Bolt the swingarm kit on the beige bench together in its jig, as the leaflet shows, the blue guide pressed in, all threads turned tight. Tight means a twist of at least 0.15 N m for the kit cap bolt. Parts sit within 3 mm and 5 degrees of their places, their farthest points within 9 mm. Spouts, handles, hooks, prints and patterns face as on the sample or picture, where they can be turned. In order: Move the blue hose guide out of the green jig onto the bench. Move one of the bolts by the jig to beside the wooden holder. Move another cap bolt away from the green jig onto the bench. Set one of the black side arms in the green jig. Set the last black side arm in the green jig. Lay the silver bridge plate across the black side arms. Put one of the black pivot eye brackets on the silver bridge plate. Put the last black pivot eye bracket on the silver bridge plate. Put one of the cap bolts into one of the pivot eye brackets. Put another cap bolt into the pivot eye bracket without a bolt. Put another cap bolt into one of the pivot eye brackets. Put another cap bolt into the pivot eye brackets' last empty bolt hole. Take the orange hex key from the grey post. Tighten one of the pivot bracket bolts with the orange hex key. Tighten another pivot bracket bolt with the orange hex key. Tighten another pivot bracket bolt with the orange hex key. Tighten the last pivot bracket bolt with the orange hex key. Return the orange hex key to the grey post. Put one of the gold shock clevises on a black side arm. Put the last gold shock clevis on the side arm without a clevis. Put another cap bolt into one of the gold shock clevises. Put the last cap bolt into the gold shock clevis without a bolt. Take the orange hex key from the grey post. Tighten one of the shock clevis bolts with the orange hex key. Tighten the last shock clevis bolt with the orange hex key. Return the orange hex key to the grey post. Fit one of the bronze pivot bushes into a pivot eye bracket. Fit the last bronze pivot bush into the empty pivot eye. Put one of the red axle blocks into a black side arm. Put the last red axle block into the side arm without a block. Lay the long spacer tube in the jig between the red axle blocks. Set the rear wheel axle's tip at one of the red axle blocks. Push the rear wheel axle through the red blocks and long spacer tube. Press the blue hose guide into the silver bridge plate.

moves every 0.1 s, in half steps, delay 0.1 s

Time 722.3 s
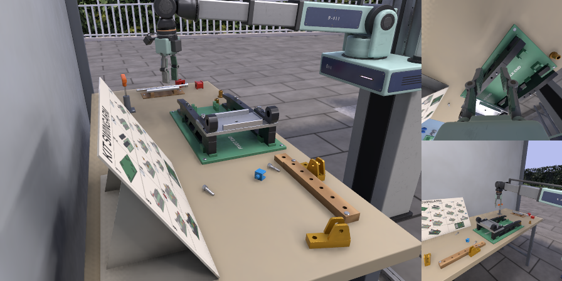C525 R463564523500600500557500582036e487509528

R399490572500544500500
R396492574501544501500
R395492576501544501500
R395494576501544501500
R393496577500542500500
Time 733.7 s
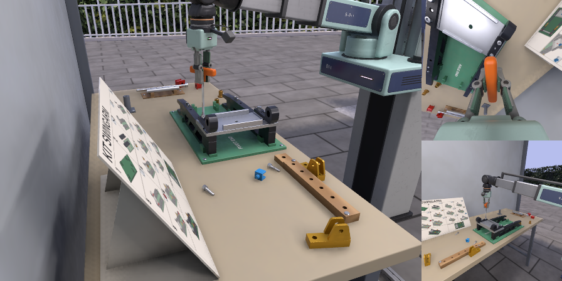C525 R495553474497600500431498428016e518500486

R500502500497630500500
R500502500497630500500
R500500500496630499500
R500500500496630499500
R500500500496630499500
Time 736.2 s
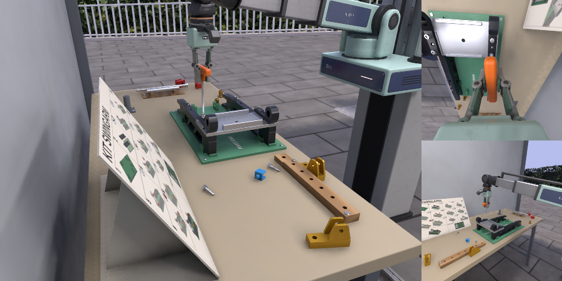C525 R495552474498600500413498451016e517500487

R500498500503378500500
R500500500501378501500
R500500500501378501500
R500500500501378501500
R500500500501386501500
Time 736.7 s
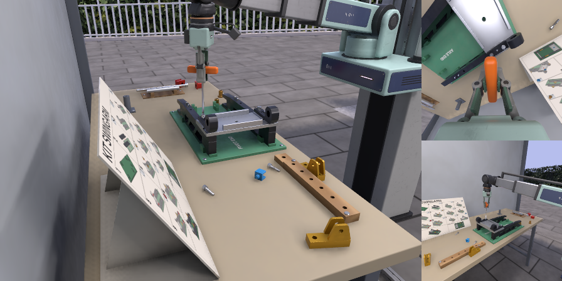C525 R495552474497600499485499401016e518500487

R500502500501420501500
R500504500
R500504500500498500500
R500504500500524500500
R500502500499562499500
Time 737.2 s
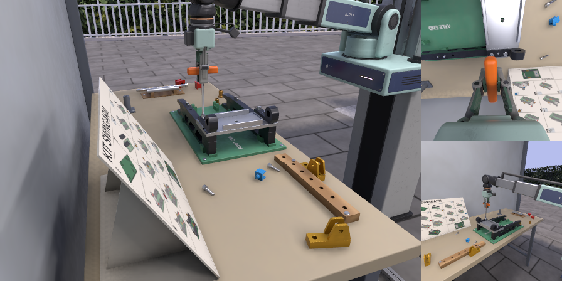C525 R495553474497600499527500404016e518500487

R500502500499596499500
R500502500499618499500
R500502500499626499500
R500502500497628500500
R500502500497630500500
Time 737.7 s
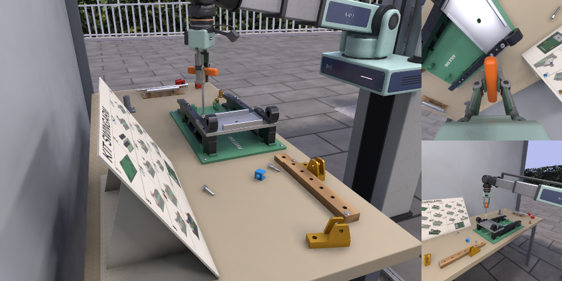C525 R495553474498600500454499411016e517500487

R500502500497630500500
R500500500499630499500
R500500500499630499500
R500502500497630500500
R500502500497630500500
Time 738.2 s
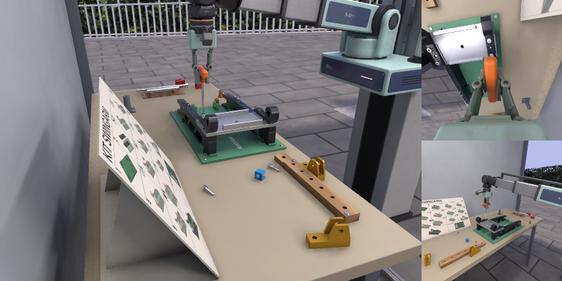C525 R495554474498600500401498488016e517501486

R500502500497630500500
R500502500496632499500
R500502500496626499500
R500504500497598500500
R500506500499564499500
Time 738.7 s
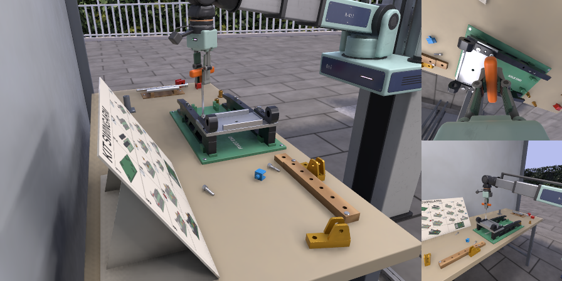C525 R495554474498600500433499574016e517501487

R499504499500532500500
R500502500500514500500
hold
hold
hold
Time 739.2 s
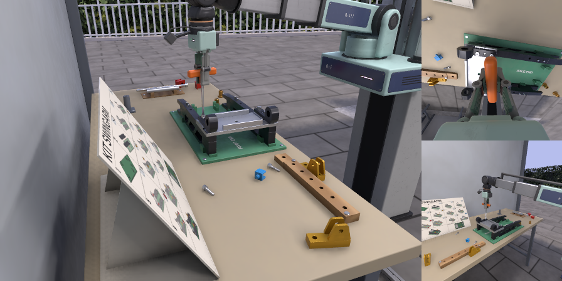C525 R495554474499600500450499587016e517501487

R500502500499540499500
R500504500499582499500
R500504500499612499500
R500504500499620499500
R500504500499622499500
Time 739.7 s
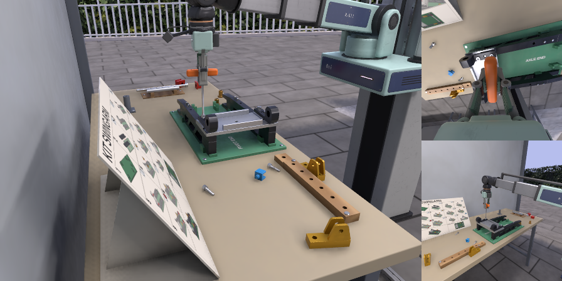C525 R495554474499600500494500600016e517501487

R500504500499622499500
R500504500499622499500
R500504500497622500500
R500504500497622500500
R500504500497622500500
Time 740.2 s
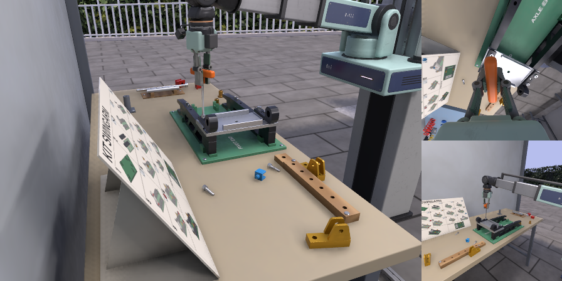C525 R495554474499600499575502566016e517501487

R499504499499622499500
R499504499499622499500
R499504499499622499500
R500504500497622500500
R500504500497622500500
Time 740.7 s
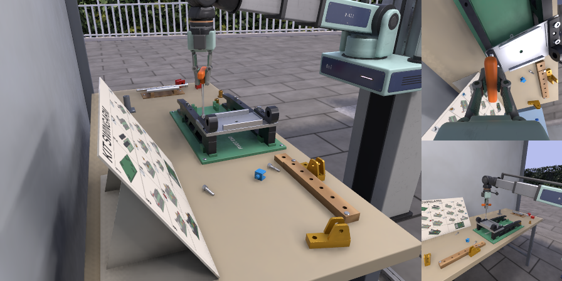C525 R495555474498600499598502480016e517501487

R500504500497616500500
R500504500499582499500
R500504500499544499500
hold
hold
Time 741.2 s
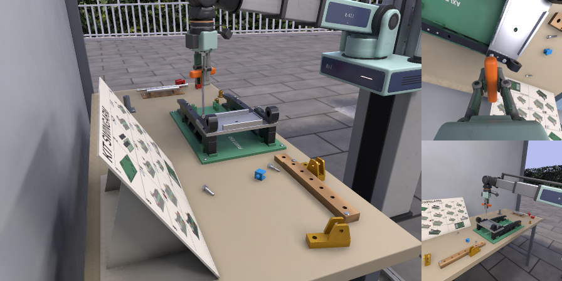C525 R495555474497600498567501426016e518502487

hold
R500502500500488500500
R500498500500478500500
R500492500500478500500
R500486500501480499500
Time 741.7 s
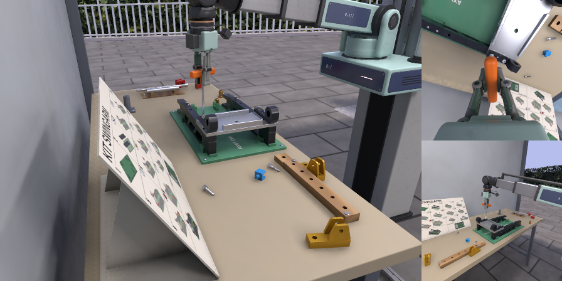C525 R495555474498600498572500430016e518502488

R500486500503452500500
R499492499501412501500
R499498499501380501500
R500500500501368501500
R500500500503366500500
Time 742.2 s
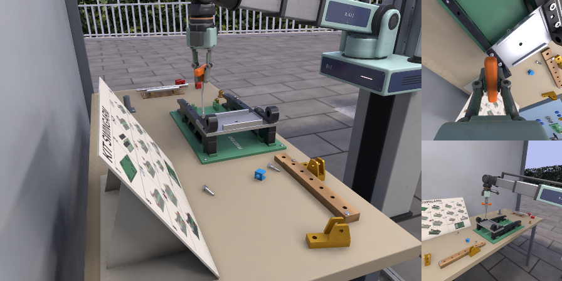C525 R495553474498600498597501477016e517500487

R501500501503366500500
R500500500503366500500
R500500500501366501500
R500500500501366501500
R500500500503366503500
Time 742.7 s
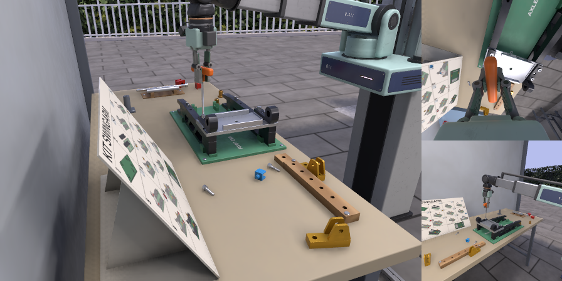C525 R495553474499600499572502570016e517500487

R500500500504366501500
R501500499504366501500
R500502500503366500500
R500502500503364500500
R500500500503364500500
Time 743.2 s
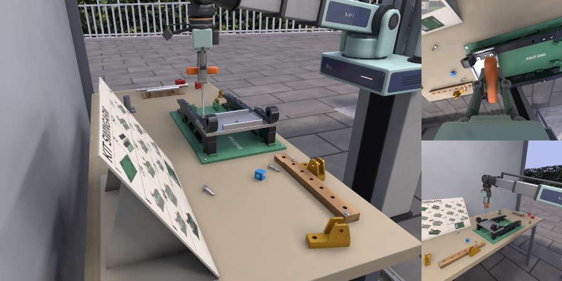C525 R495553474499600500480500598016e517500487

R500500500501366501500
R500500500501366501500
R500500500501366501500
R500500500504366501500
R500500500504366501500
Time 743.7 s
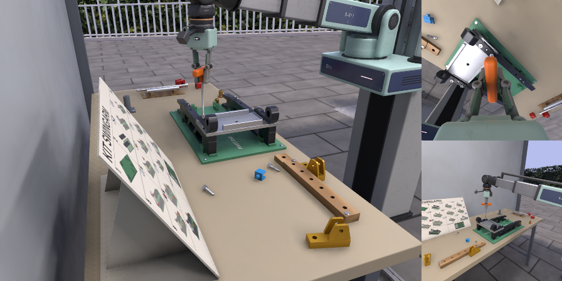C525 R495553474498600500406498535016e517500487

R500500500503366500500
R500502500501364501500
R500502500501364501500
R500500500501366501500
R500500500503366500500
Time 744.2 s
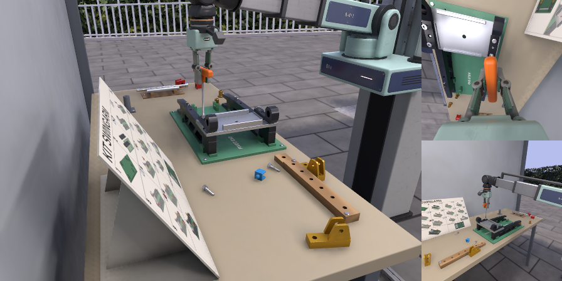C525 R495553474497600500421498439016e518500487

R500500500503374500500
R500502500501410501500
R500504500
R500506500500496500500
R500508500500524500500
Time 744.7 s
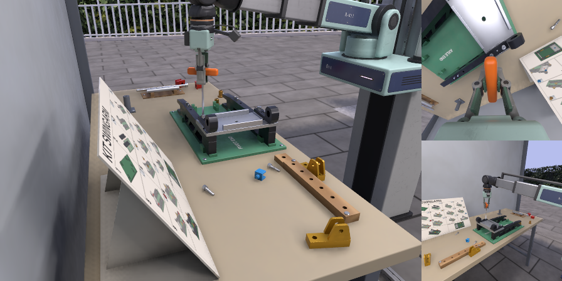C525 R495554474497600499477499403016e518501487

R500506500499564499500
R500502500497598500500
R500502500497624500500
R500502500497632500500
R500502500499634499500
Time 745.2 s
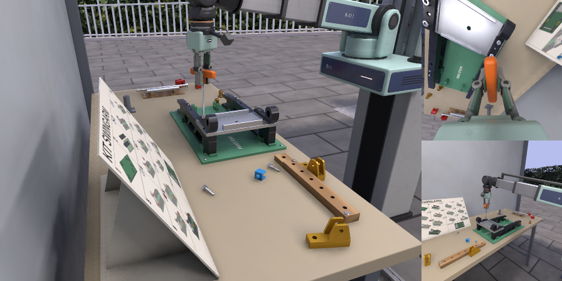C525 R495555474497600500426498432016e518502487

R500502500497634497500
R500502500496634499500
R500502500496634499500
R500502500497634500500
R499502499497634497500
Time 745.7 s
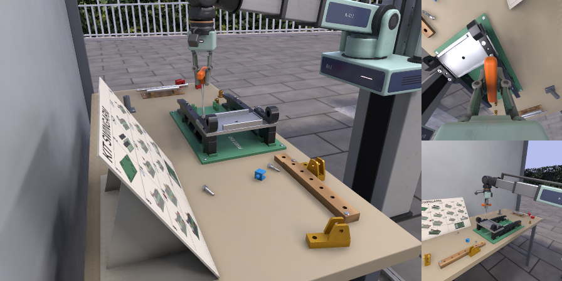C525 R495555474498600500403498526016e518502487

R500502500499634499500
R500502500497636497500
R500502500497636500500
R500502500497636500500
R500502500499634499500
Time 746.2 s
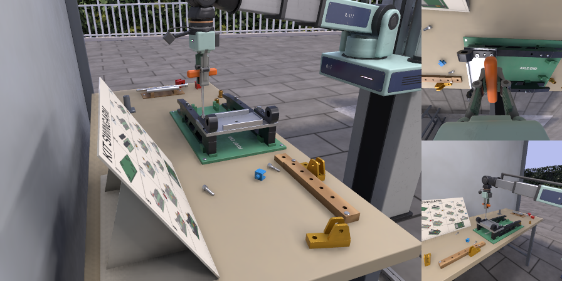C525 R495555474499600500470500596016e517502487

R500502500497634497500
R500502500496634499500
R500502500497634500500
R501502499499634499500
R499502499499634499500
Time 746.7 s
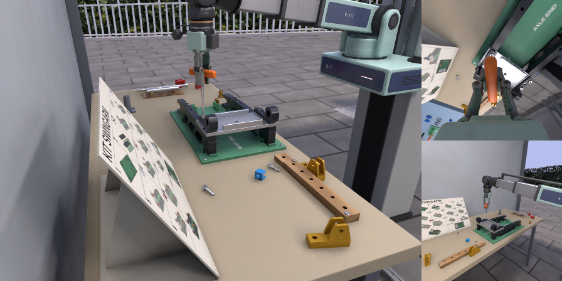C525 R495555474499600499565502576016e517502487

R500502500497634497500
R500502500496636499500
R500502500497636500500
R500502500499636499500
R500502500499634499500
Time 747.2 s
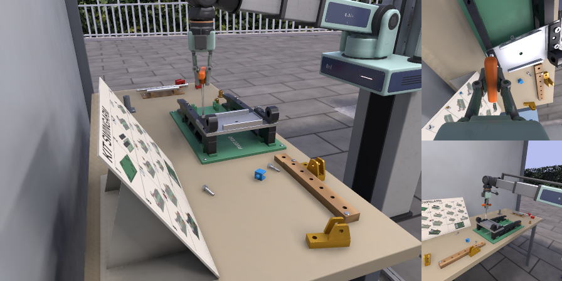C525 R495555474498600498599502486016e517502488

R500502500497626497500
R500502500499590499500
hold
hold
R500500500500502500500
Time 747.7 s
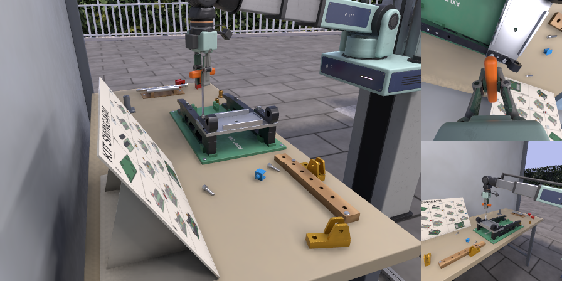C525 R495555474498600498567500426016e517502487

hold
R500500500500498500500
R500500500500488500500
R500498500500480500500
R500492500500482500500
R500486500500482500500
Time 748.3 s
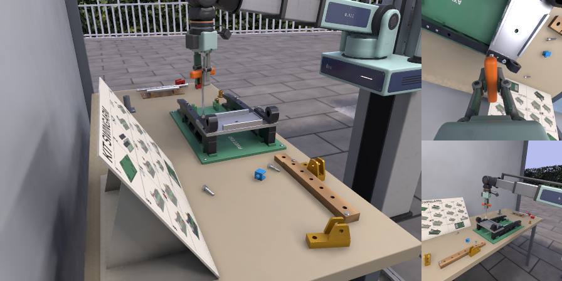C525 R495555474498600498572500430016e518502487

R500486500501452501500
R500492500501412501500
R500498500503380500500
R500500500503368500500
R500500500503366500500
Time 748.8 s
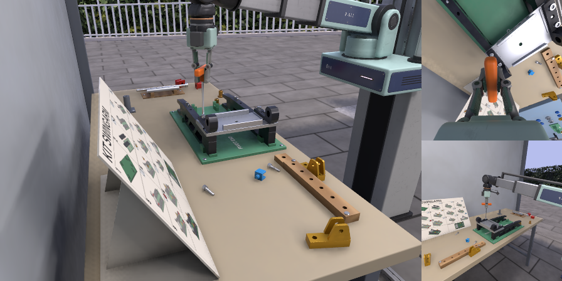C525 R495553474498600498597501477016e517500488

R500500500501366501500
R500500500501366501500
R500500500501366501500
R500500500504366501500
R500500500504366501500
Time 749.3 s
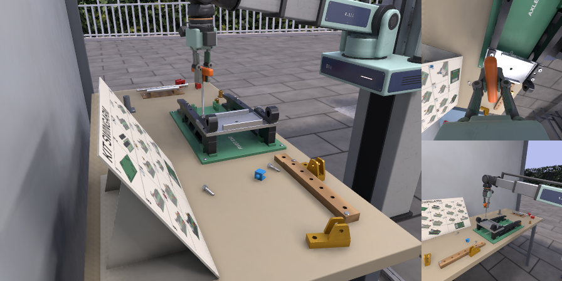C525 R495553474499600498572502570016e517500487

R500502500504366501500
R500502500503366500500
R500502500503366500500
R500500500503364500500
R500500500501364501500
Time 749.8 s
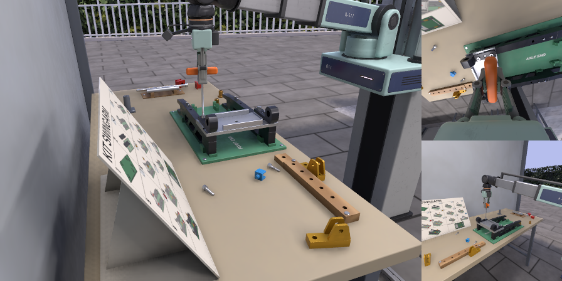C525 R495553474499600500480500598016e517500487

R500500500501366501500
R500500500501366501500
R500500500503366500500
R500500500504366501500
R500500500504366501500
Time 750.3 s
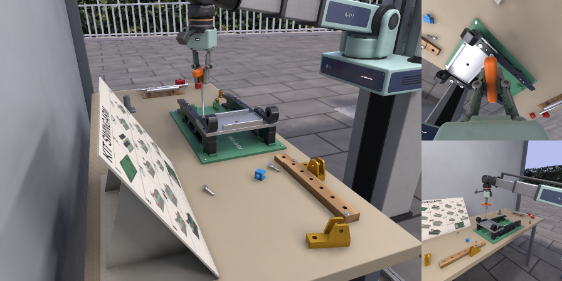C525 R495553474498600500406498535016e517500487

R500500500501366501500
R500500500501364501500
R500502500501364501500
R500502500504366501500
R500500500504366501500
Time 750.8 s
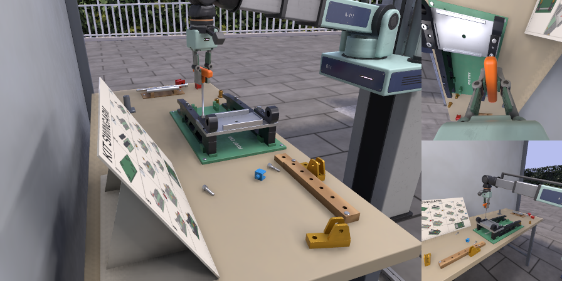C525 R495554474497600500421498439016e518501487

R500500500503374500500
R500502500501410501500
R500504500
R500506500500496500500
R500506500500524500500
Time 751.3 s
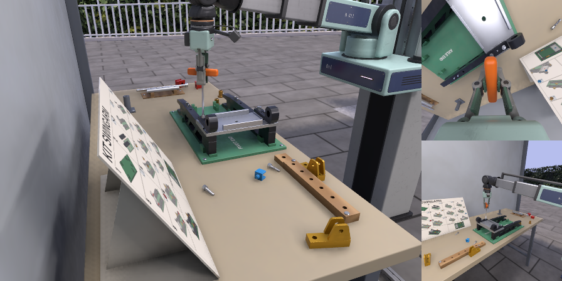C525 R495554474497600499477499403016e518501487

R500506500499564499500
R500502500497598500500
R500502500497622500500
R500502500497632500500
R500502500497634500500
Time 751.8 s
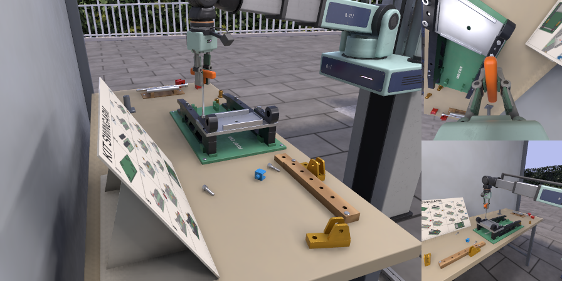C525 R495555474497600500427498432016e518502487

R500502500497634500500
R500502500497634497500
R500502500497634497500
R500502500496636499500
R500502500497636500500
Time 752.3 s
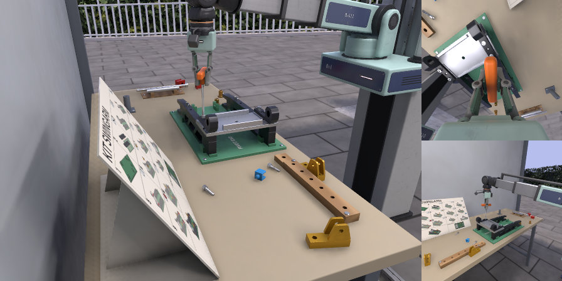C525 R495555474498600500403498525016e517502487

R500502500499636499500
R499502499497634497500
R500502500497634497500
R500502500497634500500
R500502500497634500500
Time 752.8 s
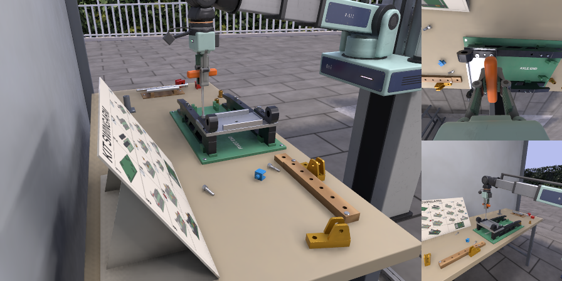C525 R495555474499600500470500595016e517502487

R500502500497634500500
R500502500497634497500
R500502500497636497500
R500502500499636499500
R500502500499634499500
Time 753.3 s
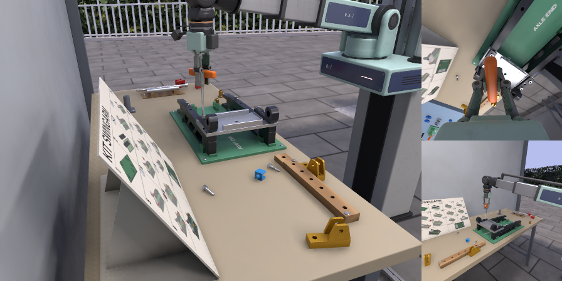C525 R495555474499600499565502576016e517502487

R500502500499634499500
R500502500497634500500
R500502500497636500500
R500502500497634500500
R500502500499634499500
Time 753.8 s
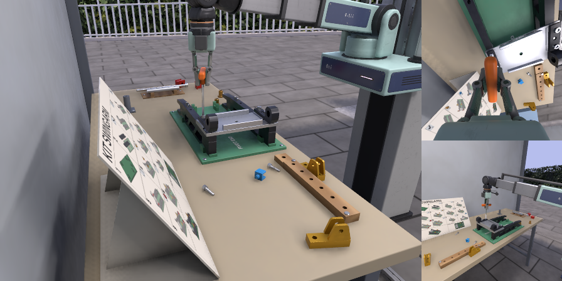C525 R495555474498600498599502486016e517502487

R500502500499628499500
R500500500499590499500
R500500500499548499500
hold
hold
